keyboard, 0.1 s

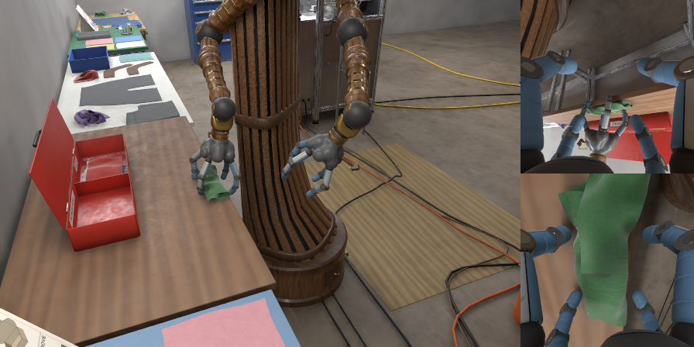R -197 741 1201, -21 97 -8, 89 16 -43, 136, tips 0 -79 179, 78 0 179, 0 77 179, -78 0 179. L 115 667 1104, -55 82 16, 36 40 -84, 119, tips 0 70 179, 70 0 179, 0 -69 179, -69 0 179. Base. Camera 1599, -2 51 86, 100 3 0

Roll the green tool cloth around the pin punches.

R> a1 j1 z5
